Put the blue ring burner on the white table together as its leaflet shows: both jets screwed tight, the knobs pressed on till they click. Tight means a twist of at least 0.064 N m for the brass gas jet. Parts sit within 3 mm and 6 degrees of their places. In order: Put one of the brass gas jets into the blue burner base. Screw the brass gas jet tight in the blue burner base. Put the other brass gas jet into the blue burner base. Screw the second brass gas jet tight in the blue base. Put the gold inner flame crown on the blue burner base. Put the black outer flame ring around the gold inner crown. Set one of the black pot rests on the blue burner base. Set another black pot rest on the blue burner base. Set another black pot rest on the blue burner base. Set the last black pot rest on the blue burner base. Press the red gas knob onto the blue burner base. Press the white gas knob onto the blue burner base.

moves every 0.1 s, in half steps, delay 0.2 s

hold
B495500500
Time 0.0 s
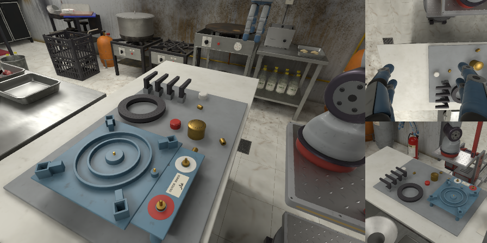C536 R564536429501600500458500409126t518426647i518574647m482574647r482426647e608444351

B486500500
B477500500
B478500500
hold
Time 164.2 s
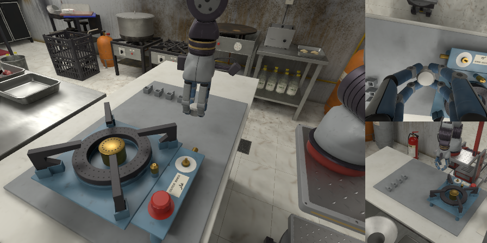C536 R509570352500600501473501404010t519487645i518512645m482512645r482488645e584449348

R473516394497512501500
R483548425
R489566460498504499500
R496560483
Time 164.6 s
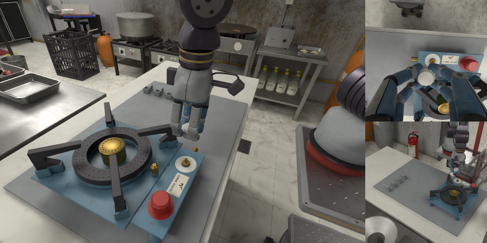C536 R504570329500600501466500406010t519487645i518512645m482512645r482488645e581450340

R497540497
hold
R500506500
hold
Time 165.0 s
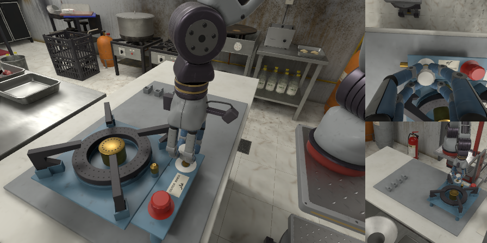C536 R503580325500600500465500406010t519487645i518512645m482512645r482488645e572454337

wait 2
Ri501480491m501482492r501518492
R500504500i501480491m501482492r501518492
R503508499t499514493i501480491m501482492r501518492
R503512499i501480491m501482492r501518492
R501512498i501480491m501482492r501518492
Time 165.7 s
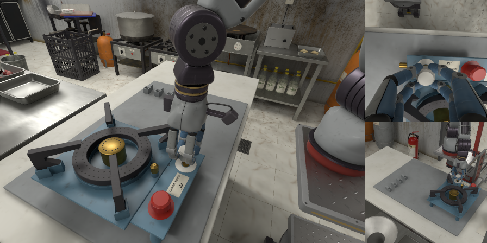C536 R503581325500600500465500406010t519487645i518512645m482512645r482488645e572454337

R498512499i501480491m501481492r501518492
R500512500i501480491m501481492r501518492
R500512500i501480490m501481491r501518491
R500512500i501480490m501481491r501518491
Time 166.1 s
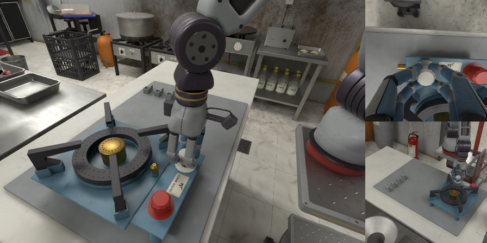C536 R504583325500600500465500406009t519487645i518512645m482512645r482488645e571455337

R500512500i501480491m501481491r501518492
R500510500i501480491m501481491r501518492
R500510500i501480491m501481491r501518492
R500514500i501480491m502482491r502518492
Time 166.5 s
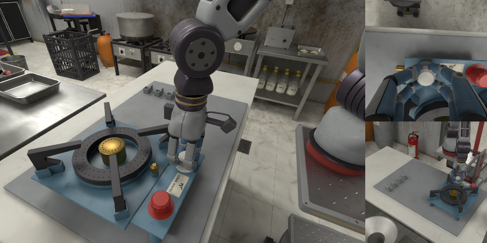C536 R504586325500600500465500406009t519487645i518512645m482512645r482488644e569455337

R500516500i502480491m502482492r502518492
R500518500i502481491m502482492r502518492
R500500500t500513494m500481491r500519491
hold
hold
